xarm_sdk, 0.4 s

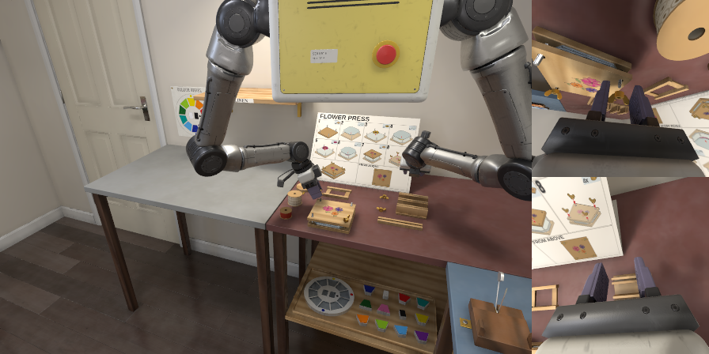R 406 -265 134, 73 -15 -67, -20 -98 0, 43. L 302 76 74, 3 -44 -90, 100 8 0, 33. Base. Camera -744 14 633, 88 21 -43, 21 -98 -5
right.set_servo_cartesian([405.9, -265.1, 134.4, 179.9, -48.0, -11.7])
right.set_gripper_position(386)
left.set_servo_cartesian([302.1, 76.3, 73.9, -179.8, 26.1, 94.6])
left.set_gripper_position(296)
base.move(0.0, 0.0, 0.0)

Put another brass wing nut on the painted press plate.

right.set_servo_cartesian([405.6, -265.4, 134.3, 179.9, -48.0, -11.6])
left.set_servo_cartesian([302.5, 77.1, 61.7, -179.3, 28.6, 92.5])
left.set_gripper_position(207)
base.move(0.0, 0.1, 0.0)
